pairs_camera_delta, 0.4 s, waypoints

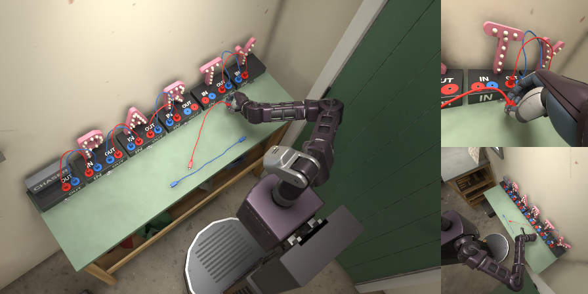R 34 -173 1571, -51 24 83, 5 -95 31, 8, tips 13 30 104, 20 51 105, 5 51 105, -9 36 47, -18 36 43. Base. Camera 2285, 11 -41 -90

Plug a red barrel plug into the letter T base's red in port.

position x=-28 y=-2 z=-6 rotation rx=+2.8 ry=-9.1 rz=+24.8 grip=-8 thumb thumb_x=-1 thumb_y=+10 thumb_z=-3 index index_x=+0 index_y=-3 index_z=-1 middle middle_x=+0 middle_y=-7 middle_z=-2 ring ring_x=+0 ring_y=+0 ring_z=+0 little little_x=+0 little_y=+0 little_z=+0 | base forward=+0 left=+0 turn_left=+0.0
